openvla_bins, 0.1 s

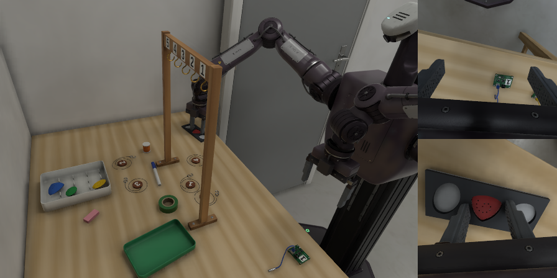R -53 -46 1265, -10 85 51, 84 35 -42, 46. L 321 142 776, -7 84 54, 57 48 -67, 110. Base. Camera 676, 7 -84 -55

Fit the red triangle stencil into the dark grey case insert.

128 128 128 128 128 128 126 128 128 128 128 128 128 255 128 128 128
